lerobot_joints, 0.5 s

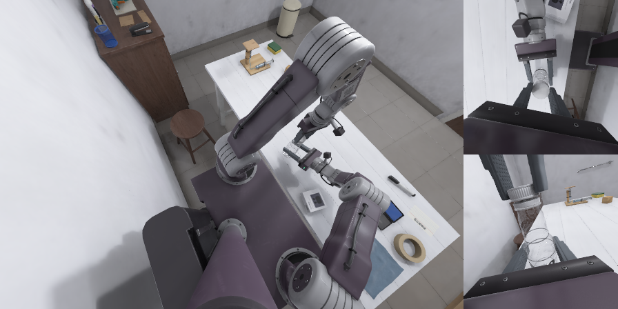R joints -20 93 62 90 73 26, 402 202 76, -21 94 -26, 98 22 0, 59. L joints 0 30 114 0 36 -98, 406 186 193, 0 0 -100, -99 14 0, 40. Torso joints 690. Camera -31 50 826, 17 32 -93, 88 -48 0
{"right_j1.pos": -19.9, "right_j2.pos": 93.1, "right_j3.pos": 61.9, "right_j4.pos": 90.1, "right_j5.pos": 73.3, "right_j6.pos": 26.0, "right_grip.pos": 53, "left_j1.pos": -0.3, "left_j2.pos": 29.6, "left_j3.pos": 114.3, "left_j4.pos": 0.3, "left_j5.pos": 36.2, "left_j6.pos": -98.2, "left_grip.pos": 36, "t1.pos": 690.2}

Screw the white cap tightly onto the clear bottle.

{"right_j1.pos": -19.9, "right_j2.pos": 93.0, "right_j3.pos": 61.9, "right_j4.pos": 90.1, "right_j5.pos": 73.2, "right_j6.pos": 26.0, "right_grip.pos": 45, "left_j1.pos": -0.3, "left_j2.pos": 29.7, "left_j3.pos": 114.6, "left_j4.pos": 0.2, "left_j5.pos": 35.7, "left_j6.pos": -139.8, "left_grip.pos": 27, "t1.pos": 690.1}
